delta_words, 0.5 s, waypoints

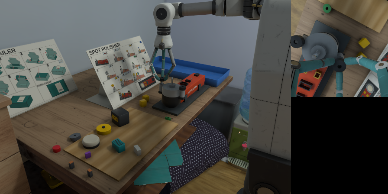R 80 408 1052, 1 100 0, -79 1 62, 23, tips 0 -17 199, 15 9 199, -16 10 199. Base. Camera 1297, 0 44 90, 100 0 0

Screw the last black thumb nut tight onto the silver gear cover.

R left 2 down 5 near 1 cw 1 close 15t500510497i487492495m513492495 B500501500
